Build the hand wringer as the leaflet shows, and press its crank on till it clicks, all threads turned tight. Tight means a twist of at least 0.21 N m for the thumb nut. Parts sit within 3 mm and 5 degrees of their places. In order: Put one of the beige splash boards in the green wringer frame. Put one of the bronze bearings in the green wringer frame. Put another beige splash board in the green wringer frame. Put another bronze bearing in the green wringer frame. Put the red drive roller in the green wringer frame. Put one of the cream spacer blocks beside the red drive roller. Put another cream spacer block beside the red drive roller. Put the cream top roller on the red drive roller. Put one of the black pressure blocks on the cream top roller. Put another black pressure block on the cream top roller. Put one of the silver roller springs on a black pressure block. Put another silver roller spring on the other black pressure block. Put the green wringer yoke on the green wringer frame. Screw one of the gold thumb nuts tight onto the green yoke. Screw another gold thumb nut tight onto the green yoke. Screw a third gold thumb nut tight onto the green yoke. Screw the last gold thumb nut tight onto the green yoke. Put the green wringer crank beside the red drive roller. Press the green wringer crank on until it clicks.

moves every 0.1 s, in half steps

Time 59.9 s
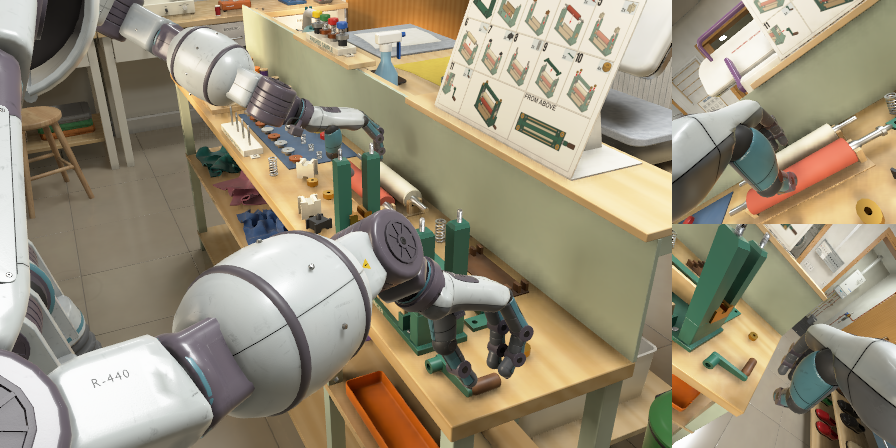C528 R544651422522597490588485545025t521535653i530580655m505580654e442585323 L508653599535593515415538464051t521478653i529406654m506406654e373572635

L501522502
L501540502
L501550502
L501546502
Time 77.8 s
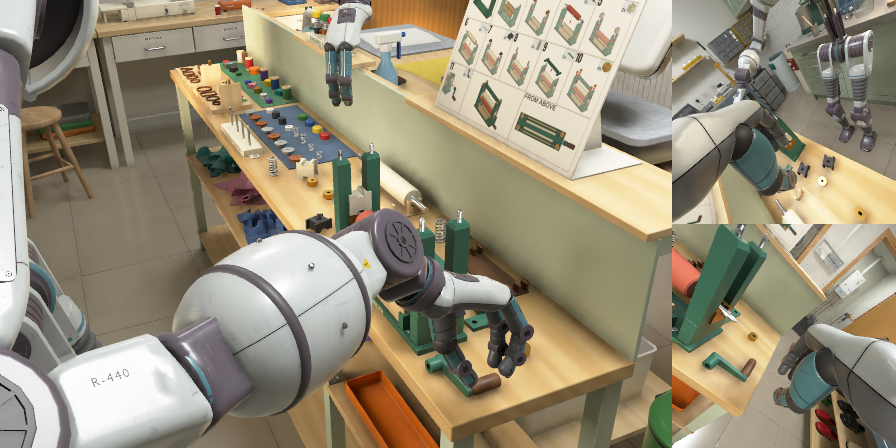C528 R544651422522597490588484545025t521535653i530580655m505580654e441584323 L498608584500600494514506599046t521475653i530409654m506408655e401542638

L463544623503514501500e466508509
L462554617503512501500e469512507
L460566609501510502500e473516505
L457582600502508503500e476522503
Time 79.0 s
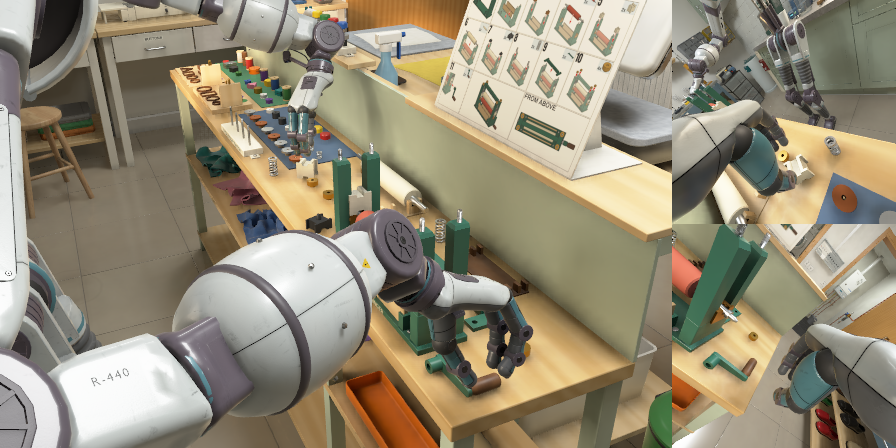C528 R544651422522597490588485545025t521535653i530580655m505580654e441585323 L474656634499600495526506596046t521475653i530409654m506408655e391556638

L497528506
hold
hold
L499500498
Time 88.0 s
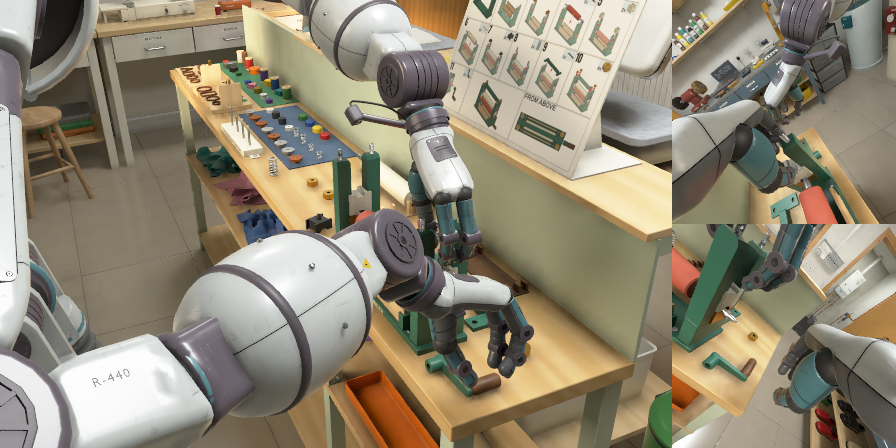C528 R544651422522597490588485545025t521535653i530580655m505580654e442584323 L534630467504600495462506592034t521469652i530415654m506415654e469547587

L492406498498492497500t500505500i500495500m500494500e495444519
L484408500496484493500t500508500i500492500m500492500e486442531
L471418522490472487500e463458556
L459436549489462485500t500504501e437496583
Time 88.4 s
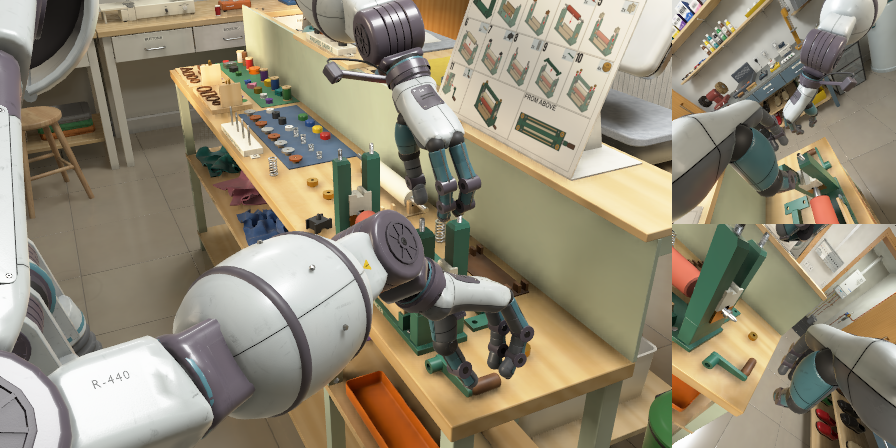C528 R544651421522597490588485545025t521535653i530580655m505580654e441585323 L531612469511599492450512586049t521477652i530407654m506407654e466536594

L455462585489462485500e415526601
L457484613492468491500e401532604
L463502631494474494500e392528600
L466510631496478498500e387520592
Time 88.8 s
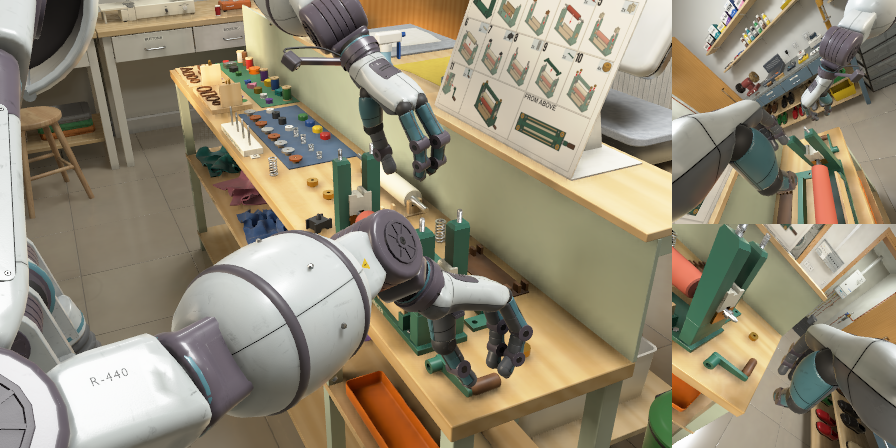C528 R544651422522597490588484545025t521535653i530580655m505580654e441584323 L522608492520598490434521572051t521477653i530406654m506406654e446541614

L468512630497480499500e385514584
L467512629499480498500e382510576
L465512630498480497500e378506569
L465510630498480497500e375502560
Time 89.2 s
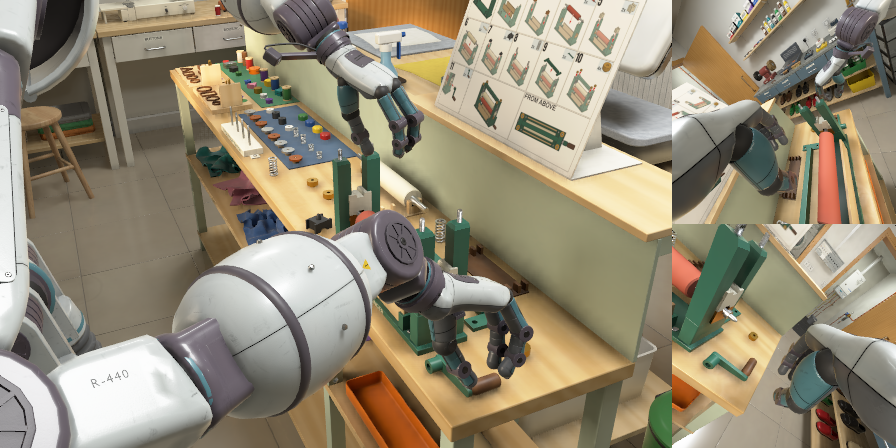C528 R544651422522597490588484545025t521535653i530580655m505580654e441584323 L515610518523597491425524561051t521477653i530406654m506406654e422544630

L468510630499480498500e375498552
L467512629497480499500e376496542
L468516628496478498500e377498535
L474516629498476497500e382500528
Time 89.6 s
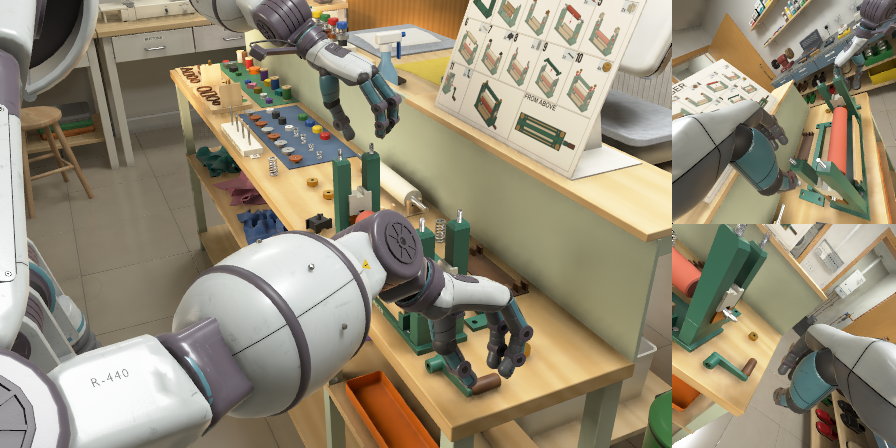C528 R544651422522597490588484545025t521535653i530580655m505580654e441584323 L508613544527596493417527549051t521477653i530406654m506406654e395544639

L483524628498472497500e395508518
L493536627498466497500e411520510
L509548622497460495500e432532503
L521558615496454493500e454544497
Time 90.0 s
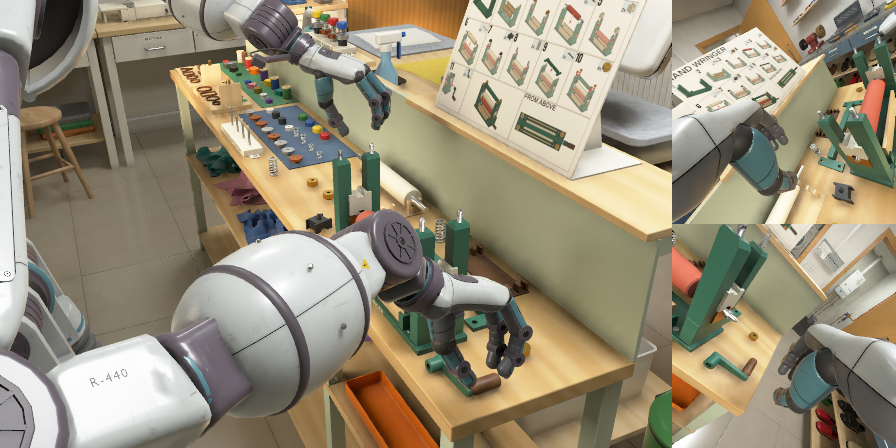C528 R544651422522597490588485545025t521535653i530580655m505580654e441584323 L507621570530595498408530526051t521477653i530406654m506406654e377547641

L533566608496450493500
L542574599496448493500
L548578594498446492500
L553578590498446492500
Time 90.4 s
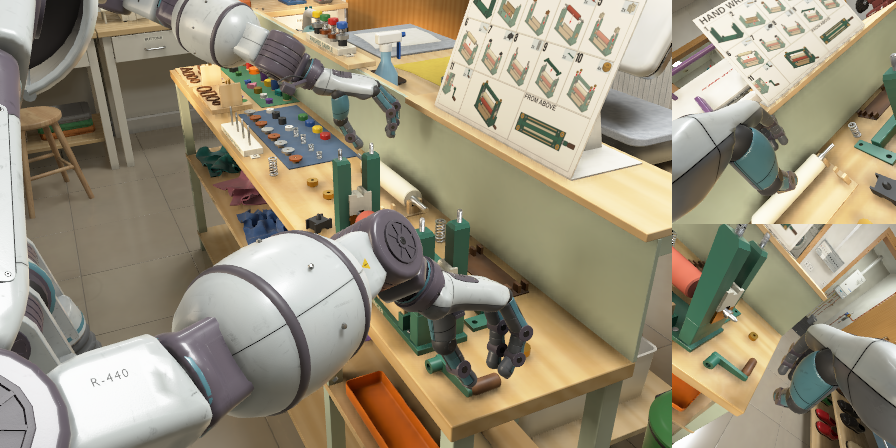C528 R544651422522597490588485545025t521535653i530580655m505580654e441585323 L515635592534594506406534491051t521477653i530406654m506406654e375559639

L551578586498448492500e538568478
L546574575499454494500
L533564552501466495500
L519554524502482496500
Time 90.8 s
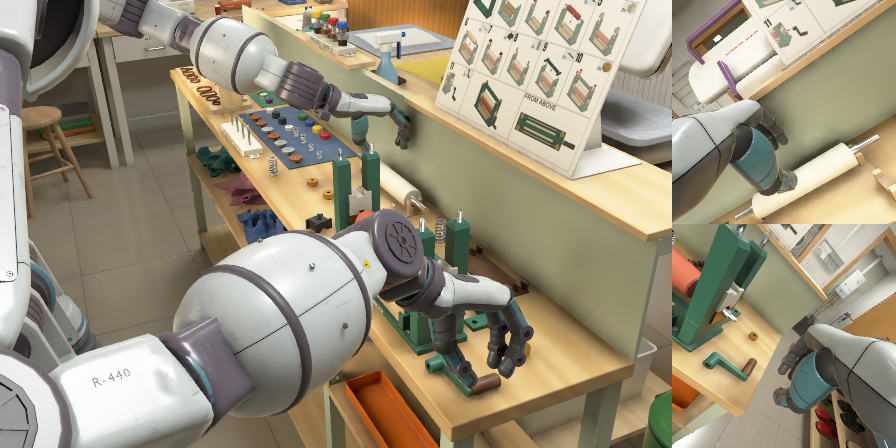C528 R544651422522597490588485545025t521535653i530580655m505580654e442585323 L523650606534593514414537465051t521477653i530406654m506406654e381571635

L506534506501492497500
hold
L502502499
hold
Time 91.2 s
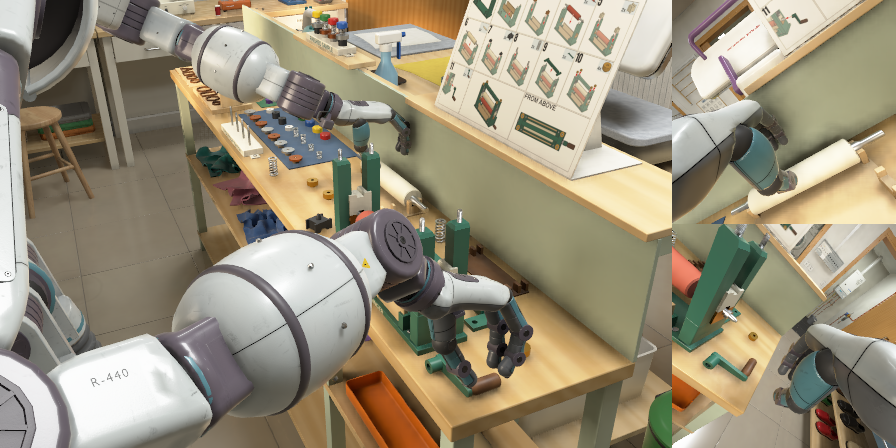C528 R544651422522597490588485545025t521535653i530580655m505580654e442585323 L523652606534593515415538463050t521477653i530406654m506406654e382574633

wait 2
L502500499
L503500498
Lm500500501
hold
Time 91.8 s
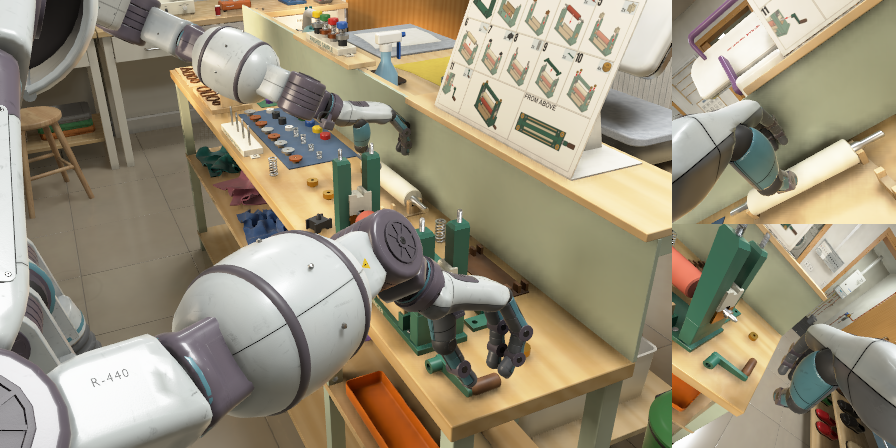C528 R544651422522597490588485545025t521535653i530580655m505580654e442585323 L524652606535593515415538463050t521477653i530406654m505407655e383575633

hold
L500524500m501499500
L499546503
L499556503e508520490
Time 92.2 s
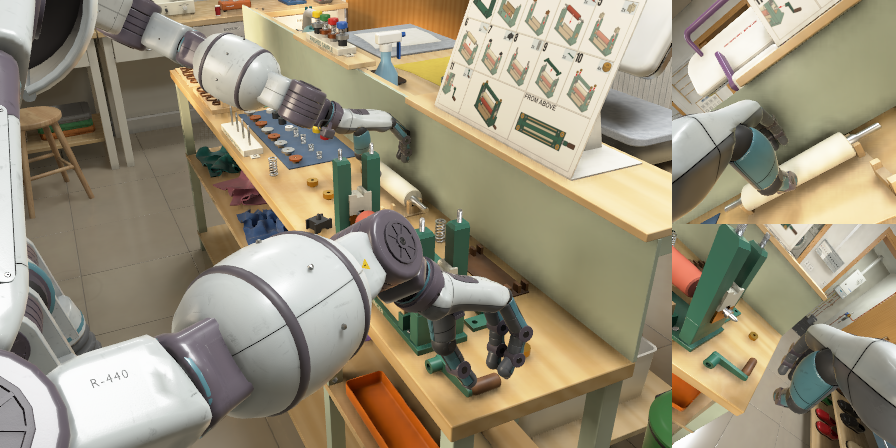C528 R544651422522597490588485545025t521535653i530580655m505580654e441585323 L523658606534593515415537464051t521477653i530406654m506406655e383577632

L501548502500502500500
L501542502
L500542500m499499500
L503524501
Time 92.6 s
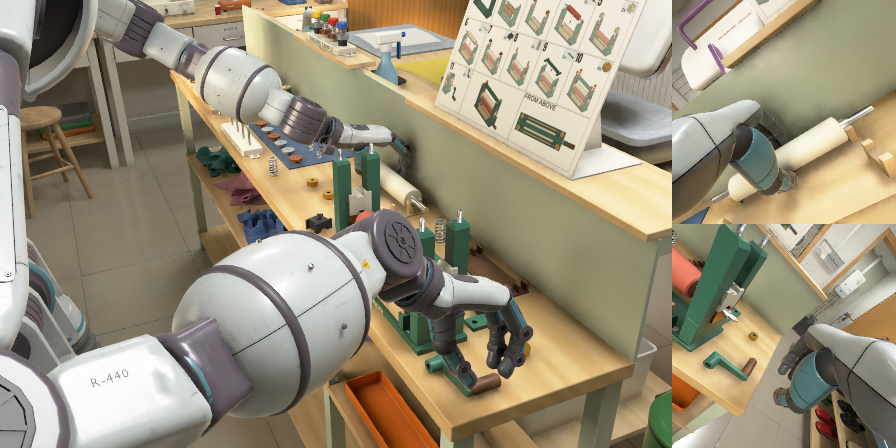C528 R544651422522597490588485545025t521535653i530580655m505580654e441585323 L523666606535593515415538464050t521477653i530406654m506406655e384581630

hold
L501504502t500498500i500501501m500502500
Lt500497500i500504501m500504500
Lt501492499i500504500m500503499
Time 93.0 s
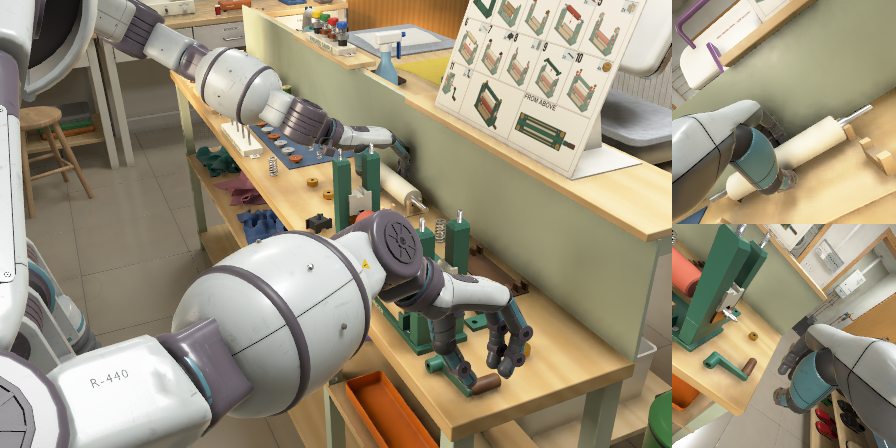C528 R544651422522597490588485545025t521535653i530580655m505580654e441585323 L524667606534593515414537464045t521475653i530409655m506409655e384581630

Lt502481496i500512497m500507498
Lt500500501i500501500m500501500
Lt500497500i500504500m500502500
Lt501484497i499512498m500506499
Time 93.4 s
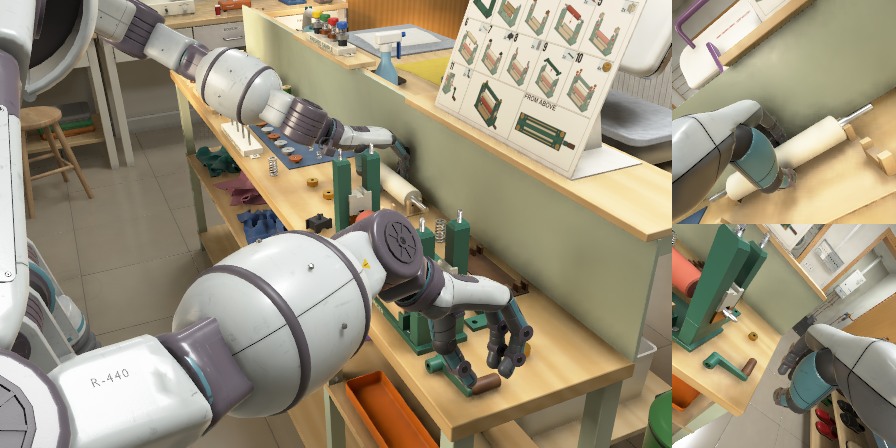C528 R544651422522597490588485545025t521535653i530580655m505580654e441585323 L524667606534593515414537464041t521473653i530411655m506411654e384581630

Lt503471492i499519495m501510497
Lt503468491i500521495m501510497
Lt503467490i500522494m500512496
Lm500512497
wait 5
L501500502
hold
hold
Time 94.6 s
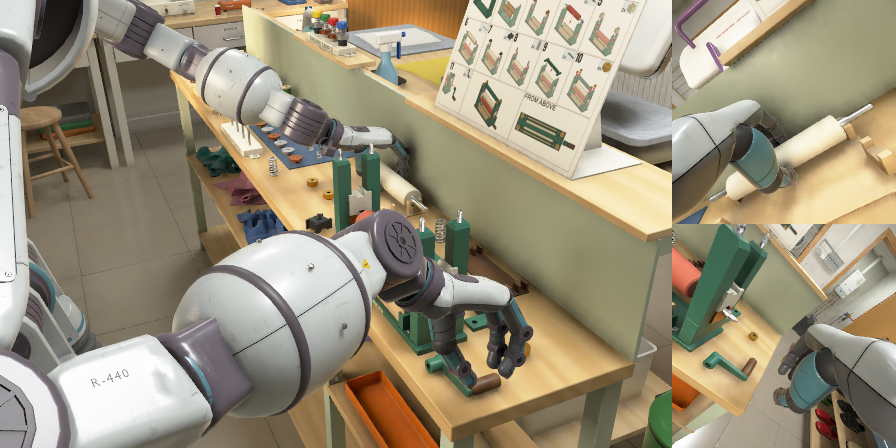C528 R544651422522597490588485545025t521535653i530580655m505580654e441585323 L524667606534593515414537464039t522471653i530412654m506412654e384581630

L501472502
L498440501e495468515
L499410498e492454521
L492400491e489452520
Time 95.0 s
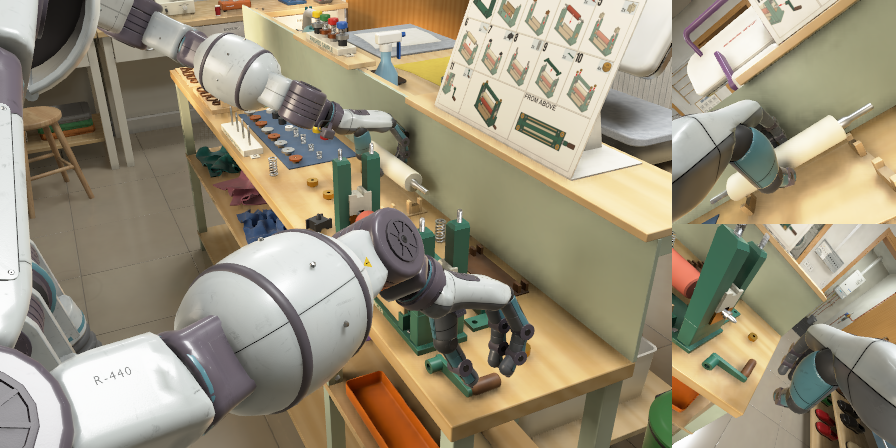C528 R544651422522597490588485545025t521535653i530580655m505580654e442584323 L523655607535593515415538464039t522472653i530412655m506412655e383576633

L478392478e480452521
L467382464e474450520
L459384450e477454516
L459388438e487460513
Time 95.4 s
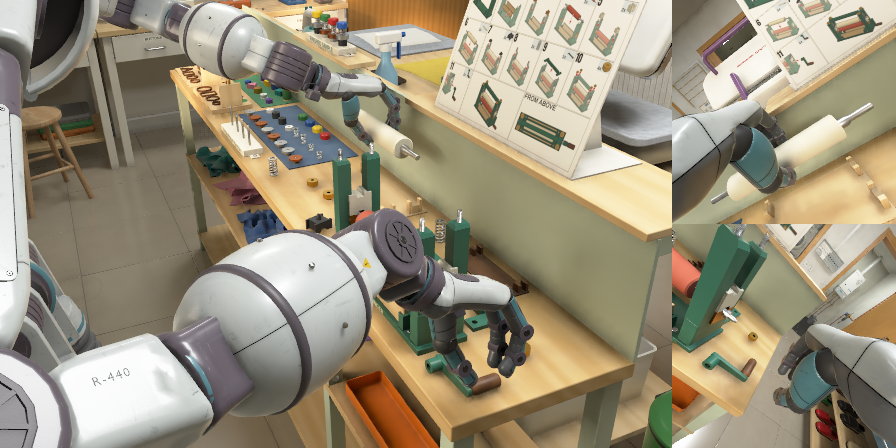C528 R544651422522597490588485545025t521535653i530580655m505580654e442584323 L517633599535593515415538464039t522472653i530412654m506412655e378567637

L466398418e504474507
L475412401e526490501
L483428385e551506491
L488442377501502502500e568518486
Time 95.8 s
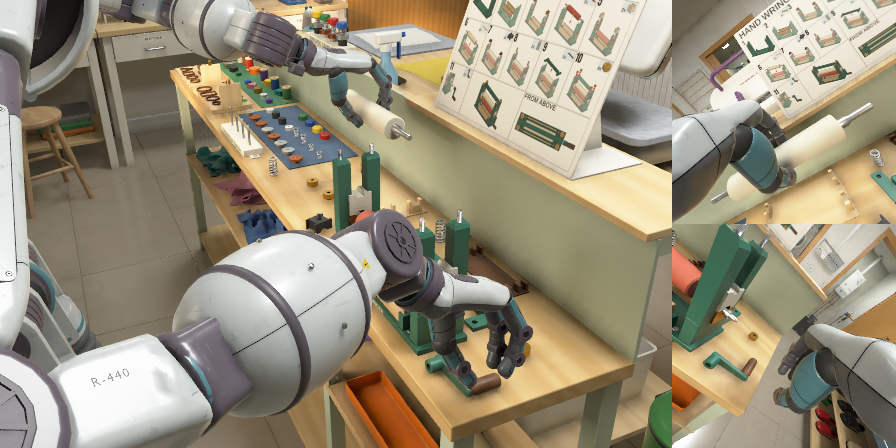C528 R544651422522597490588485545025t521535653i530580655m505580654e442585323 L512617579535593515415538464039t522472653i530412654m506412655e382564637

L493450370501504502500e584526476
L495458369e596532469
L496460368500504500500e605534462
L496462368500504500500e612536453
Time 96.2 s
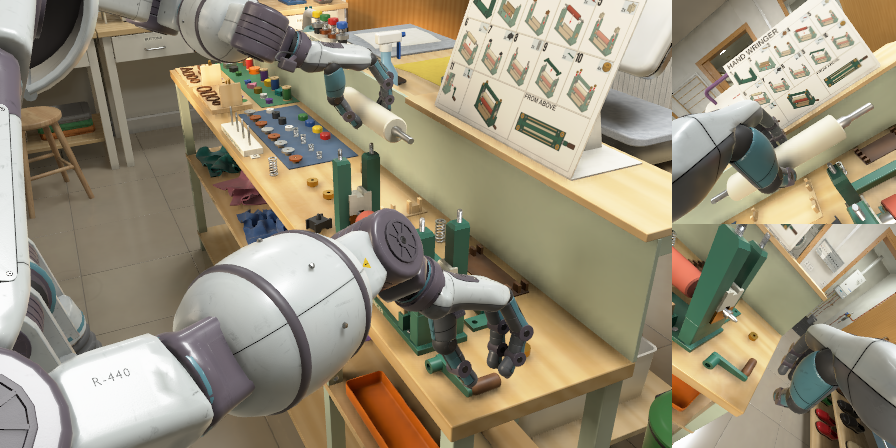C528 R544651422522597490588485545025t521535653i530580655m505580654e442585323 L511608553535593514414538466039t522472653i530412654m506412655e400570632

L500466366e619538442
L502470365500502500500e625538429
L509486365e626540414
L514504366e622546403
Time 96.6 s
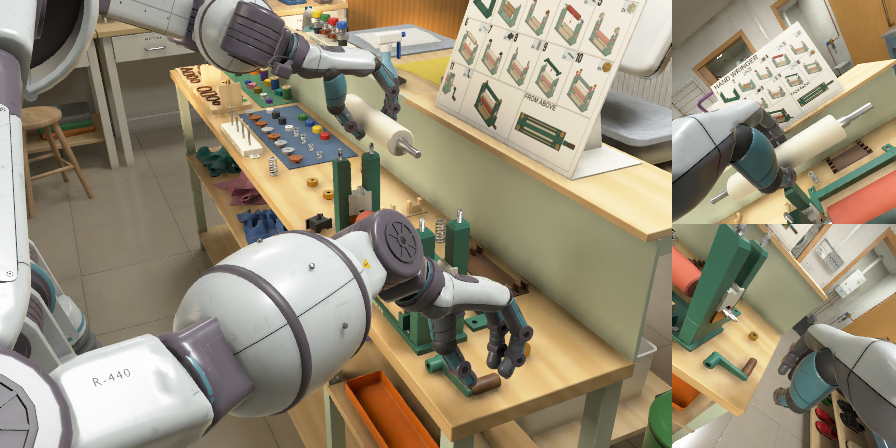C528 R544651422522597490588485545025t521535653i530580655m505580654e442585323 L513605526535593514413538467039t522472653i530412654m506412655e424578618

L523526373500496500500e609550394
L527546384500494500500e590552392
L527566408e557552411
L520578435500498500500e527546435
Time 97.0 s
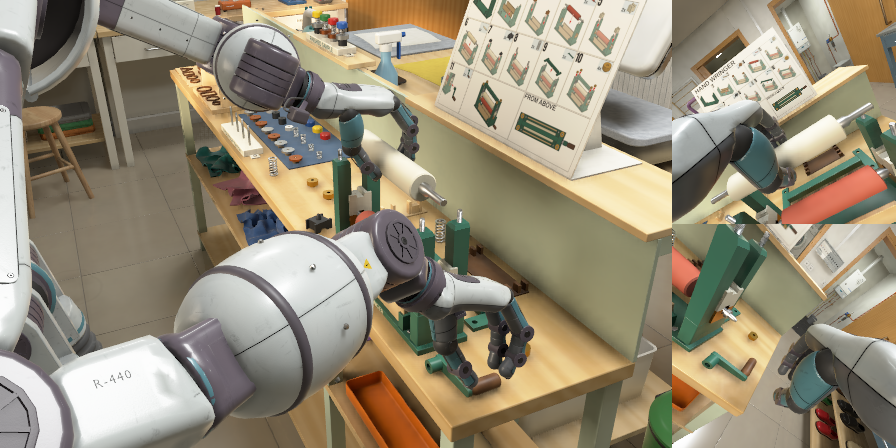C528 R544651422522597490588485545025t521535653i530580655m505580654e442585323 L518613506534593515414538465039t522472653i530412654m506412655e443589597

L510586466500498500500e500542465
L502584487e484534484
L499570498e480526498
L497552502e482518501
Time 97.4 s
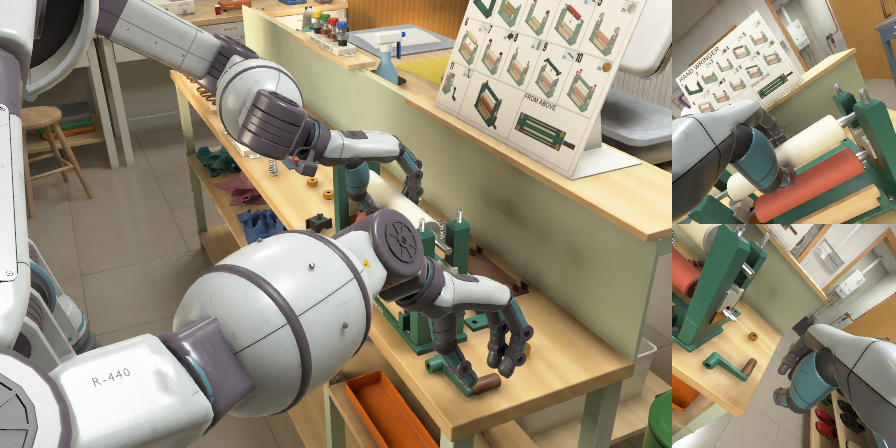C528 R544651422522597490588485545025t521535653i530580655m505580654e442585323 L520632501534593516415538464039t522472653i530412654m506412655e442596592

L498526501e489510502
Le497502502
L500496500
hold
L498498501
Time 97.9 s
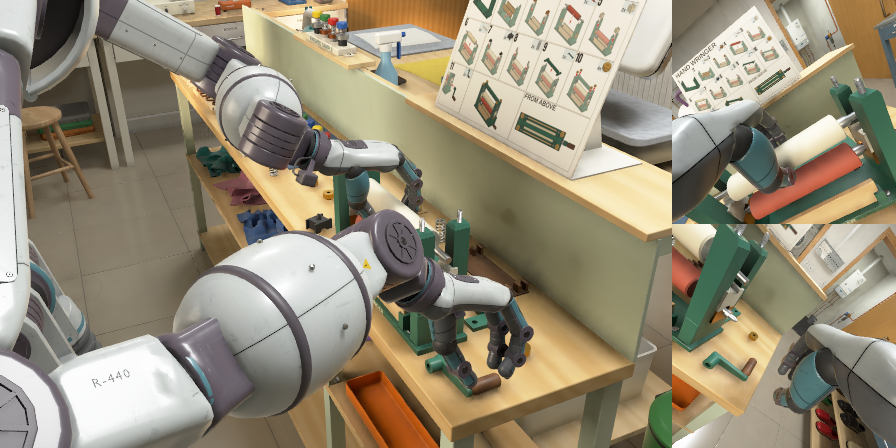C528 R544651422522597490588485545025t521535653i530580655m505580654e442585323 L520635501534593515415537464039t522472653i530412654m506412655e440598592

L497504499t501467490
L497514499503500501500
L497516499
L497514499501500502500
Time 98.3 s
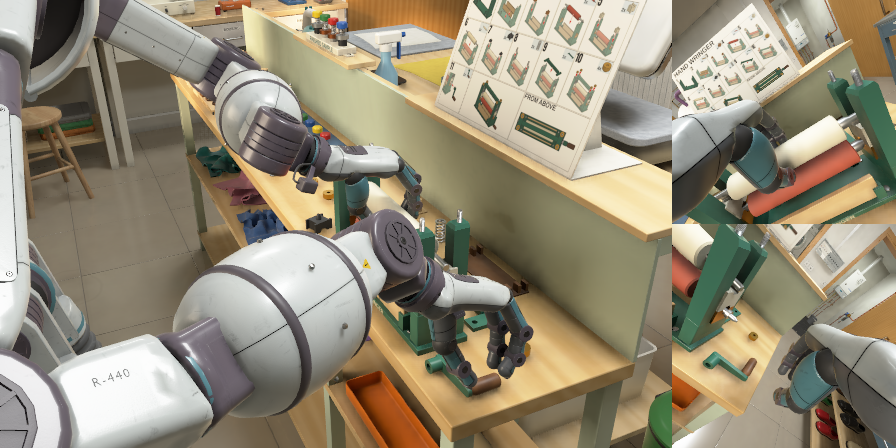C528 R544651422522597490588485545025t521535653i530580655m505580654e442585323 L520638501534593516414538464039t521472653i530413654m506412655e440599591

L497510499
L498510501e500500500
Le502498499
hold
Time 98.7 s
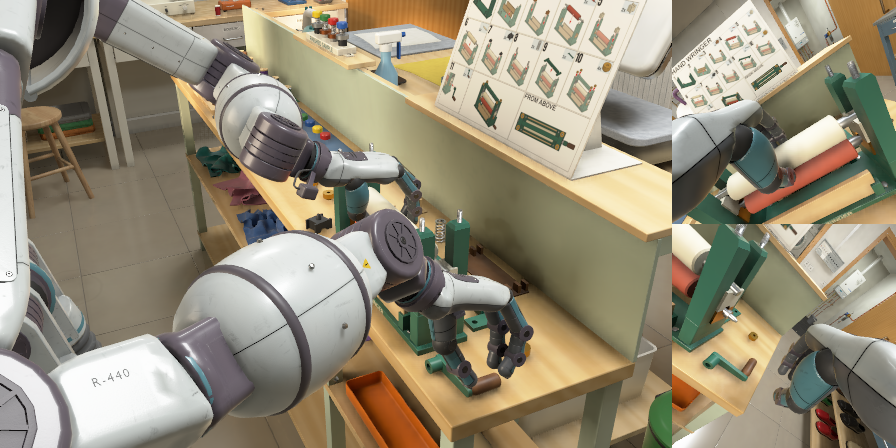C528 R544651422522597490588485545025t521535653i530580655m505580654e442585323 L519640501533593516414537464039t521472653i530412654m506412655e439599591

hold
hold
Re517476493
Re534452487
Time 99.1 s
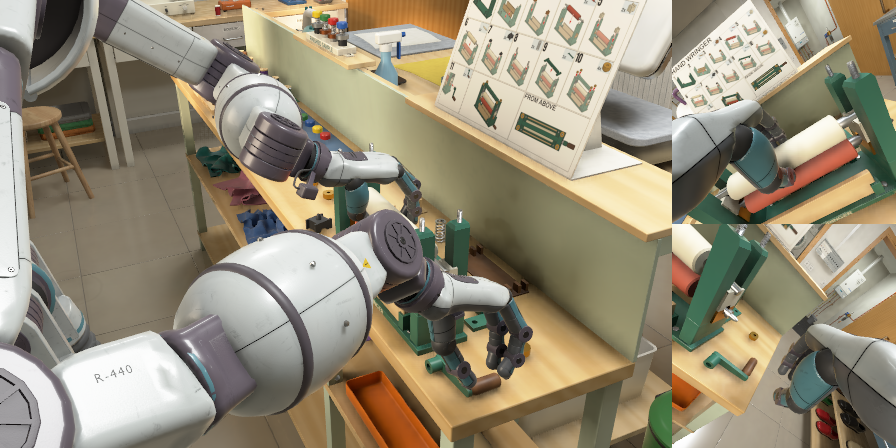C528 R544651422522597490588485545025t521535653i530580655m505580654e442583322 L519640501533593516414537464039t521472653i530412654m506412655e439600591

Re542438485 L500500500
Re541440487
Re541440490
Re540442493
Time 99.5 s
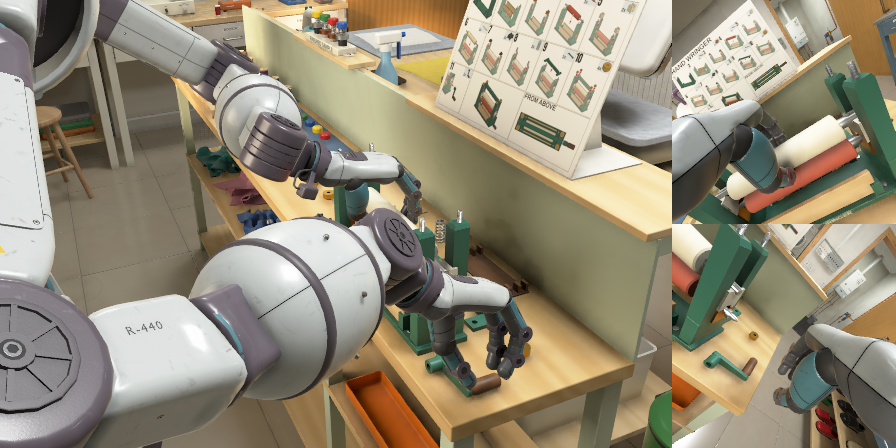C528 R544651422522597490588485545025t521535653i530580655m505580654e451571320 L519640501533593516414537464039t521472653i530412654m506412655e439600591

Re537448497
Re532456500
Re531460501
Re525462499
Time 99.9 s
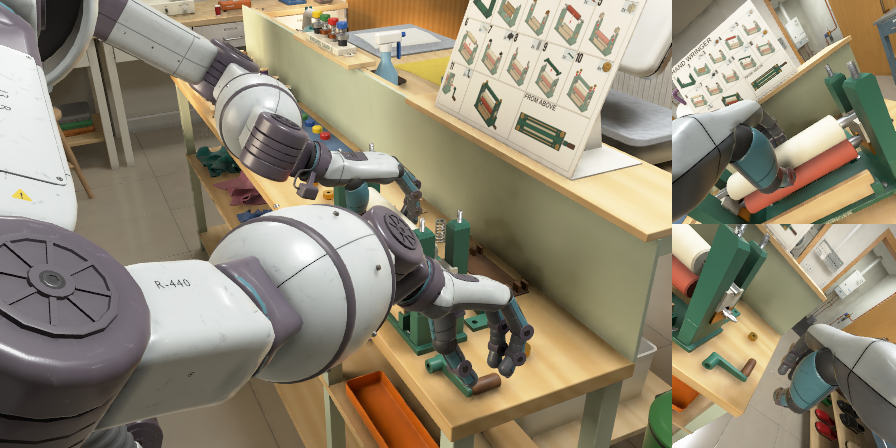C528 R544651422522597490588484545025t521535653i530580655m505580654e457562319 L519640501533593516414537464039t521471653i530412654m506412655e439599591

Re524468502
Re523470503 L500500500
Re520472502
Re515478503
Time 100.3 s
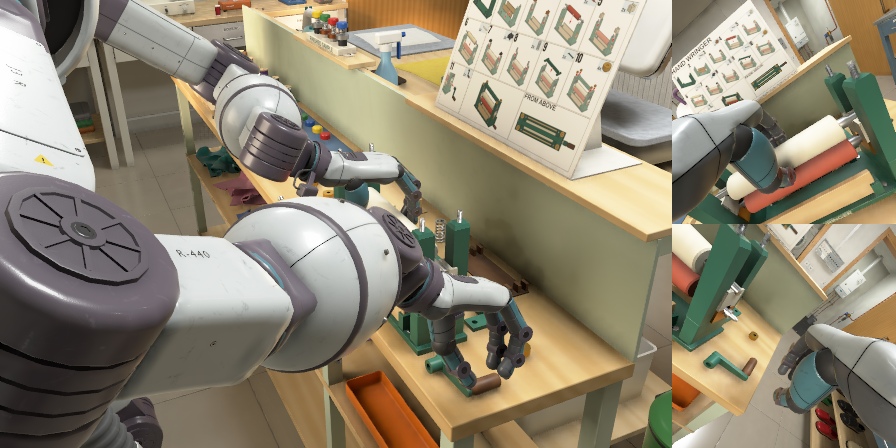C528 R544651422522597490588484545025t521535653i530580655m505580654e462556320 L519640501533593516414537464039t521472653i530412654m506412655e439600591

R501498502e515480503
R498502501e515480503
Re514482504
hold
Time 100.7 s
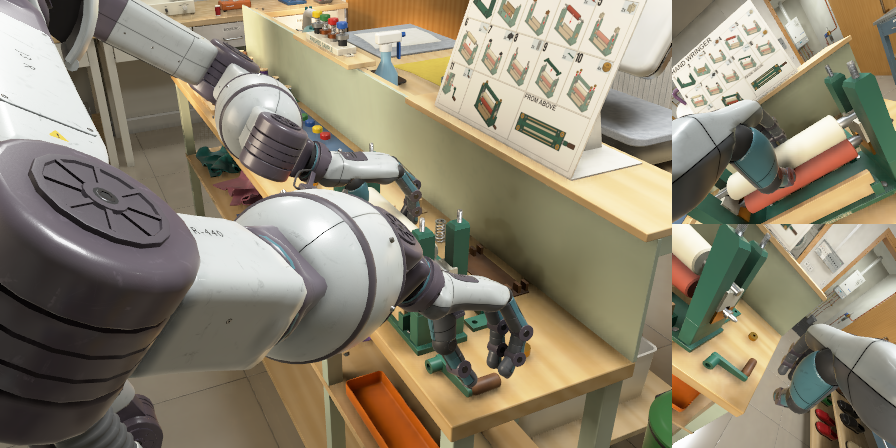C528 R544651422522597490588484545025t521535653i530580655m505580654e465552320 L519640501533593516414537464039t521472653i530412654m506412655e439599591

Re511486503
hold
Re511486503 Lt503468490i499521495m500512496
hold
